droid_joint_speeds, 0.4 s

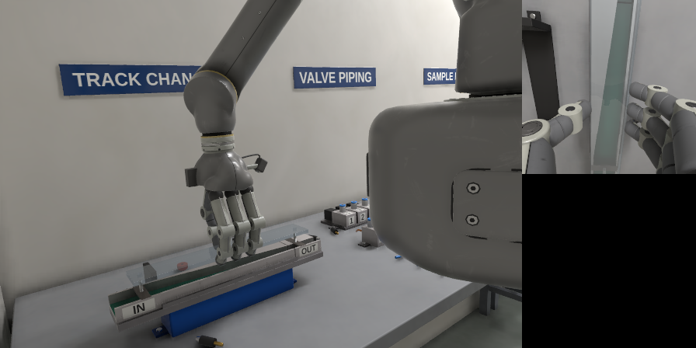R joints 58 50 46 117 -71 46 -139, 504 -157 124, 0 0 -100, -90 44 0, 46, tips 0 -35 175, 30 34 178, 0 34 178, -30 34 178. Torso joints 898. Base. Camera 111 346 361, 51 -84 -17, -86 -51 -7

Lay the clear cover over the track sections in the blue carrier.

[-0.03, 0.04, -0.05, -0.01, -0.04, -0.04, 0.05, 0.80, 0.000, 0.000, 0.000, 0.000, 0.000, 0.000, 0.000, 0.000, 0.000, 0.000, 0.000, 0.000, 0.000, 0.000, 0.000, 0.000]
